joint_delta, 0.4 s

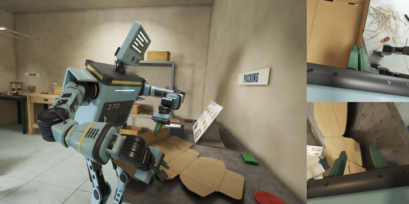R joints 88 44 -68 70 -67 64 -166, 610 -221 46, 11 71 -70, 0 -70 -71, 55. L joints 107 36 -92 118 86 -52 -10, 417 6 107, 0 -57 -82, -100 0 0, 3. Torso joints 412. Base. Camera 872 -676 391, -57 81 -12, 81 58 5

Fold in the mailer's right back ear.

R506480488530472473549500 L490489491486492498494498
